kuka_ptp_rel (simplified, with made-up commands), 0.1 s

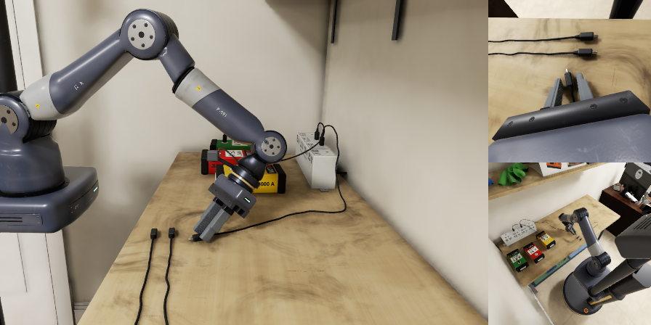R joints 9 65 62 -23 89 -28, 488 -157 856, -60 -31 -74, -45 89 -1, 29. Torso joints 511. Base. Camera 560 -882 1223, 2 96 -28, 100 -1 2

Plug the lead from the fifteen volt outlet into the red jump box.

PTP_REL {A1 -0.01, A2 0.01, A3 -0.02, A4 0.00, A5 0.05, A6 0.00}
GRIP(0.0)
